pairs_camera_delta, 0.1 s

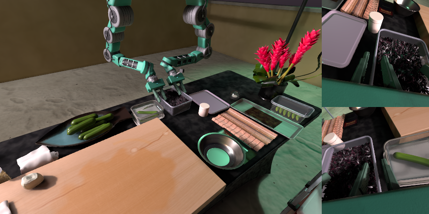R 15 -37 1003, 43 88 -18, -84 32 -44, 33. L 148 -88 1075, 43 88 -19, -84 32 -44, 32. Base. Camera 1388, 1 -81 -59

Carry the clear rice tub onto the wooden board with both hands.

R: position x=+0 y=+0 z=+0 rotation rx=+0.0 ry=+0.4 rz=+0.3 grip=-33 | L: position x=+0 y=+0 z=+0 rotation rx=+0.0 ry=-0.4 rz=-0.3 grip=-32 | base forward=+0 left=+0 turn_left=+0.0
